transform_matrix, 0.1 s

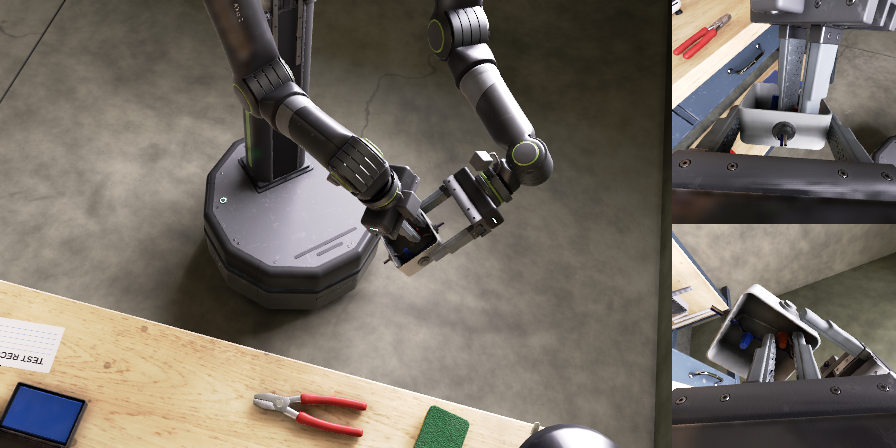R 528 -72 48, 31 46 -83, -58 78 22, 18. L 544 -60 45, -4 -87 -50, -95 18 -25, 85. Camera 948 -561 1117, -40 30 -87, 51 86 7
right matrix: -0.751 -0.583 0.310 0.528 -0.417 0.783 0.461 -0.072 -0.512 0.217 -0.831 0.048; gripper: 0.018
left matrix: -0.308 -0.950 -0.038 0.544 -0.462 0.184 -0.868 -0.060 0.832 -0.250 -0.496 0.045; gripper: 0.085

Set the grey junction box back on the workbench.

right matrix: -0.712 -0.629 0.311 0.526 -0.464 0.754 0.464 -0.074 -0.526 0.186 -0.829 0.050; gripper: 0.023
left matrix: -0.308 -0.951 -0.038 0.544 -0.462 0.185 -0.867 -0.060 0.832 -0.250 -0.496 0.045; gripper: 0.075
